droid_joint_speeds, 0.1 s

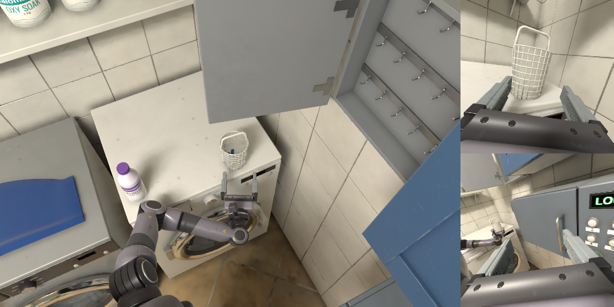R joints -3 31 67 138 -64 87 -16, 289 -336 264, 71 70 -7, 70 -72 -5, 94. L joints 21 52 -49 101 -48 -102 -79, 457 498 46, 46 87 18, 88 -47 1, 93. Torso joints 330. Camera 193 -30 1136, 21 49 -85, 90 -43 -2

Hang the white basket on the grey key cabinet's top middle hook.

[0.00, 0.00, 0.00, 0.01, 0.00, 0.00, 0.01, 0.00, 0.23, -0.35, 0.16, -0.55, 0.12, -0.23, -0.11, 0.01, 0.000]
